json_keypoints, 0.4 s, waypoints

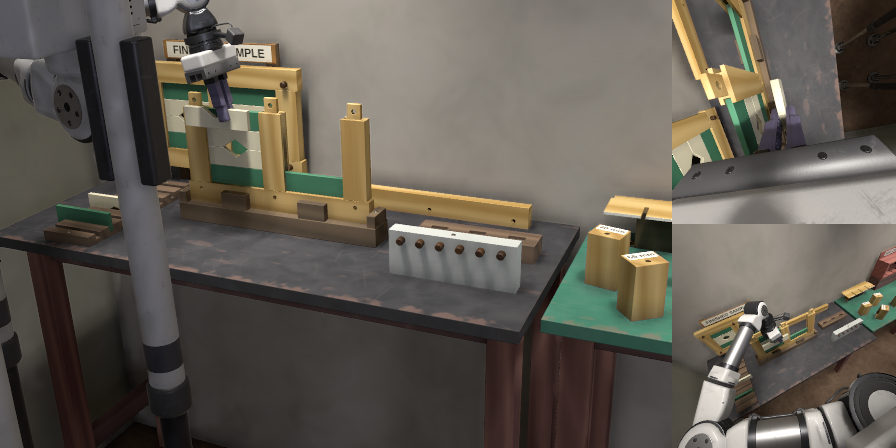R 634 67 247, 0 -24 -97, -100 0 0, 8. Base. Camera -643 -821 630, 82 43 -37, 45 -89 -4
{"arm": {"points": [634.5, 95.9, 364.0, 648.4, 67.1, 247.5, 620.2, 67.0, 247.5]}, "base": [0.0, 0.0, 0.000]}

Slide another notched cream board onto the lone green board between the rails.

{"arm": {"points": [697.1, -47.2, 423.5, 707.3, -76.4, 307.1, 687.1, -76.5, 307.1]}, "base": [-0.1, 0.0, 0.000]}
